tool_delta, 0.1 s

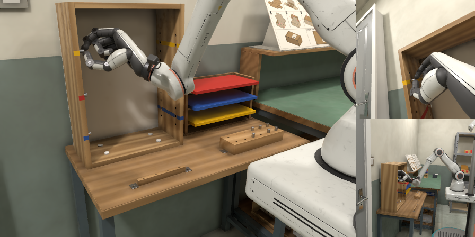R -277 120 871, -99 15 -8, -17 -74 65, 0, tips 24 55 154, 26 80 157, 9 64 89, -14 61 80, -31 59 72. Base. Camera 480, 0 35 94, 100 0 0

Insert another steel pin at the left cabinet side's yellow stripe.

R503498504500500500501t502515493i503484492m500500500r500500500l501500500 B500500500
